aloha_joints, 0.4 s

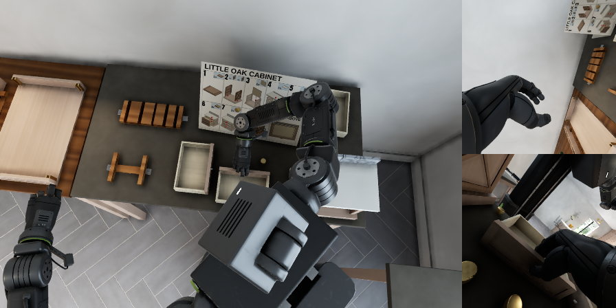R joints 52 59 -100 91 130 -66 -124, 282 -222 924, -21 26 -94, -59 74 33, 12, tips 12 25 104, 20 49 105, 5 49 105, -8 34 54, -18 33 49. L joints 90 85 -83 123 87 -27 -33, 523 269 1308, 70 -1 -71, -35 87 -35, 28, tips 13 -19 105, 20 -60 106, 5 -59 105, -8 -34 55, -18 -33 50. Torso joints 911. Base. Camera 91 64 2087, 23 -24 -94, -72 -69 1
[1.568, 1.489, -1.441, 2.144, 1.515, -0.473, -0.578, 0.34, 0.013, -0.019, 0.105, 0.020, -0.060, 0.106, 0.005, -0.059, 0.105, -0.008, -0.034, 0.055, -0.018, -0.033, 0.050, 0.912, 1.037, -1.746, 1.597, 2.273, -1.146, -2.161, 0.15, 0.012, 0.025, 0.104, 0.020, 0.049, 0.105, 0.005, 0.049, 0.105, -0.008, 0.034, 0.054, -0.018, 0.033, 0.049, 0.911, 0.000, 0.000, 0.000]

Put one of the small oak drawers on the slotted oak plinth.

[1.566, 1.491, -1.442, 2.148, 1.510, -0.470, -0.574, 0.33, 0.012, -0.020, 0.104, 0.020, -0.060, 0.105, 0.005, -0.059, 0.105, -0.008, -0.034, 0.055, -0.018, -0.033, 0.050, 0.953, 1.172, -1.742, 1.697, 2.329, -1.131, -2.126, 0.00, 0.014, 0.038, 0.100, 0.019, 0.040, 0.102, 0.005, 0.043, 0.102, -0.008, 0.034, 0.051, -0.017, 0.033, 0.046, 0.913, 0.000, 0.000, 0.000]
